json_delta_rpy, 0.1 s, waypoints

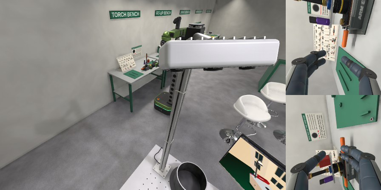R 484 -151 919, 96 -5 -27, -27 4 -96, 37, tips 0 -28 146, 12 26 147, -12 27 147. L 482 171 921, 97 -1 -23, -23 0 -97, 38, tips 0 28 145, 12 -27 147, -12 -27 147. Base. Camera -886 1934 1866, 51 -62 -59, -77 -64 1

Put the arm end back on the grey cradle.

{"done": true}
